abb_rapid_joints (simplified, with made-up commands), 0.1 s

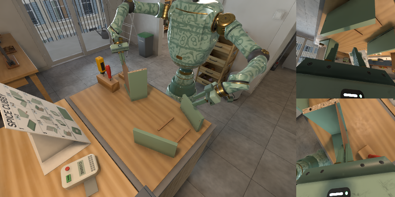R joints 111 30 -121 74 147 -52 151, 616 -126 233, 20 51 -84, 92 -38 -1, 2. L joints 59 63 -48 73 136 -85 -43, 551 390 193, 29 -62 -73, 91 42 1, 44. Torso joints 349. Base. Camera 1095 596 704, -51 -52 -68, -71 70 -1
T_ROB_R: MoveAbsJ [111.3,30.4,-121.0,74.3,146.9,-52.5,150.9], v10, fine, tool0;
T_ROB_R: g_MoveTo 2.5;
T_ROB_L: MoveAbsJ [58.7,62.7,-48.3,72.7,136.1,-85.5,-42.9], v10, fine, tool0;
T_ROB_L: g_MoveTo 43.8;
Set_torso [349.1];
Set_base [0.0,0.0,0.0];

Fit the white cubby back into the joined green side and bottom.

T_ROB_R: MoveAbsJ [111.5,30.6,-121.2,75.3,146.1,-51.3,151.1], v40, fine, tool0;
T_ROB_R: g_MoveTo 0.0;
Set_base [0.0,0.1,0.0];
